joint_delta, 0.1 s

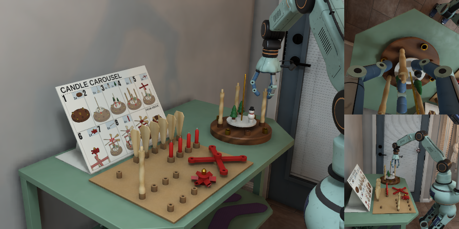R joints 43 35 80 7 60 -131, 413 -390 988, 1 2 -100, 10 99 2, 41, tips 0 -28 146, 25 14 147, -24 14 147. Torso joints 277. Base. Camera -200 1002 1436, 58 -74 -35, -79 -62 2

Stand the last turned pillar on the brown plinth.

R500498499500503500499t500500501i501500500m500500500
